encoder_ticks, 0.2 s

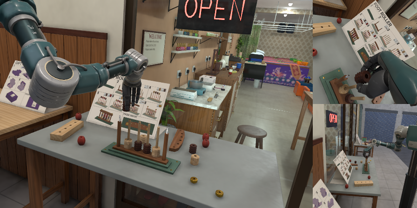R joints -49 17 72 109 76 -69 -42, 117 -555 216, 2 -1 -100, 98 -21 2, 29, tips 15 23 124, 21 68 126, 4 66 125, -12 61 122, -27 63 109. Torso joints 885. Base. Camera -784 -303 504, 88 -38 -28, -37 -93 9
1486,2246,2871,3283,2917,1261,1572,29,15,23,124,21,68,126,4,66,125,-12,61,122,-27,63,109,885,0,0,2048

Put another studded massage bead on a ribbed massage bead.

1495,2232,2864,3245,2902,1285,1555,14,15,29,123,21,64,125,4,65,125,-12,60,122,-27,63,109,885,0,0,2048
